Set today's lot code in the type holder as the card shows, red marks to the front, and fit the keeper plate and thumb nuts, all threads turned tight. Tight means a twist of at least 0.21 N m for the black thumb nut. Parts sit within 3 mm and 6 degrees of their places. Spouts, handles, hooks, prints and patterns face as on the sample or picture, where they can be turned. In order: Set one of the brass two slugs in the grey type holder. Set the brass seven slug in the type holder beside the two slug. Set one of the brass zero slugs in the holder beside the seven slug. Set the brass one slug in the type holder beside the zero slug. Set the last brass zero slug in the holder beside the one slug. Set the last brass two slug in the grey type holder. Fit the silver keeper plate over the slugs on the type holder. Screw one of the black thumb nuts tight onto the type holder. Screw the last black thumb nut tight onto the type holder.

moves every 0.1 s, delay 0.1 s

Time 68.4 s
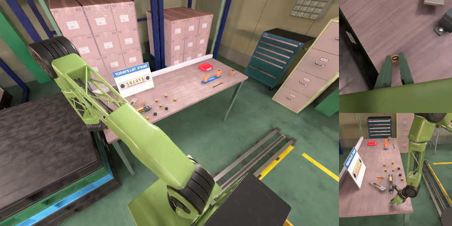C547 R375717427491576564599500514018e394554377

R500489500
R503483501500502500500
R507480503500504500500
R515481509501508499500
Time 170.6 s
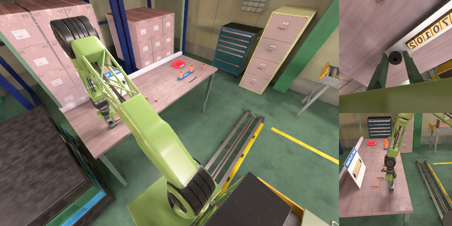C547 R382711420500600500589500545037e414541389

hold
hold
R500500500500503500500
R500500500500517500500
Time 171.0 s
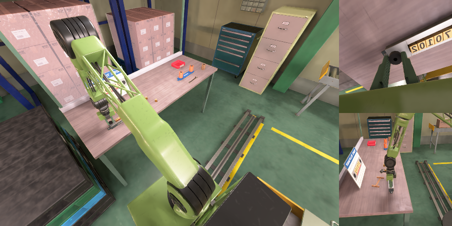C547 R381711420500600500583500556028e414541389

R500500500500532500490
R500500500500540500500
R500500500500541500500
R500500500500541500500
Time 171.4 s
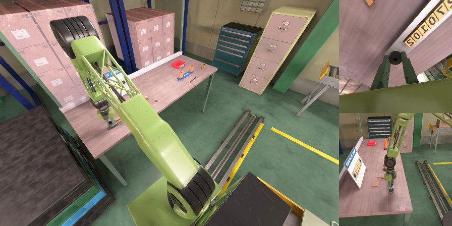C547 R381711420500600500600500506028e414541389

R500501500500541500500
R501501500500541500500
R501501500500540500500
R501501500500540500500
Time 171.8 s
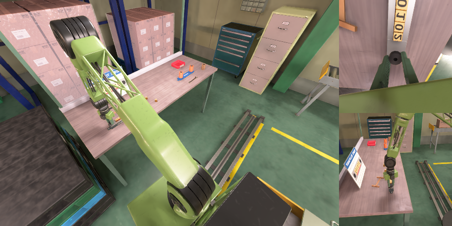C547 R381711420500600500589500455028e414541389

R501501500500541500500
R501501500500541500500
R501501500500541500500
R501501500500541500500
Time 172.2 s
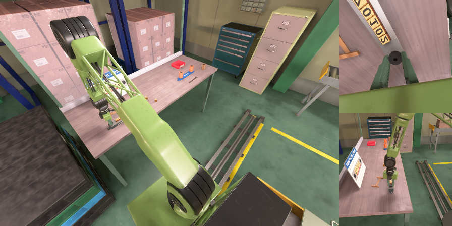C547 R381711420500600500541500409028e414541389

R501501500500541500500
R501501500500541500500
R501501500500540500500
R501501500500540500500
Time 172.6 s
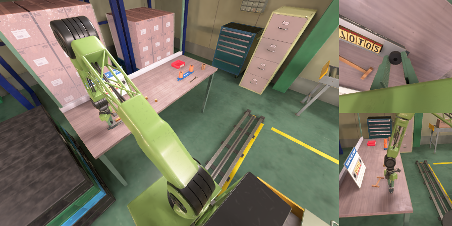C547 R381711420500600500481500402028e414541389

R501501500500541500500
R501501500500541500500
R501501500500541500500
R501501500500541500500
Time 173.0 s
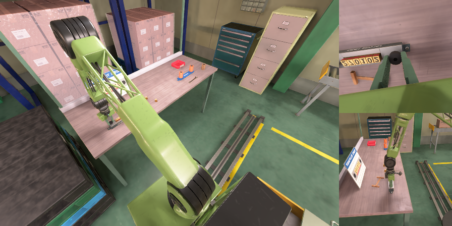C547 R381711420500600500429500430028e414541389

R501501500500541500500
R501502500500541500500
R501502500500540500500
R501502500500540500500
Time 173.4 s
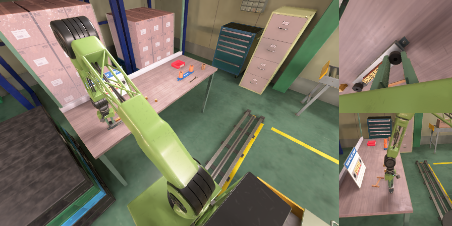C547 R381711421500600500403500476028e414541389

R501502500500541500500
R501502500500541500500
R500502500500541500500
R500502500500541500500
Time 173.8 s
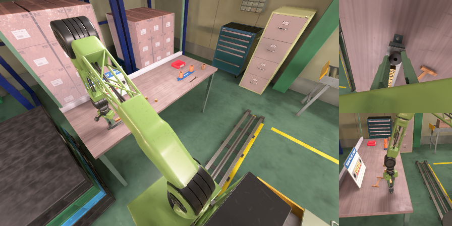C547 R381711421500600500406500535028e414541389

R500502500500541500500
R500502500500540500500
R500502500500540500500
R500502500500541500500
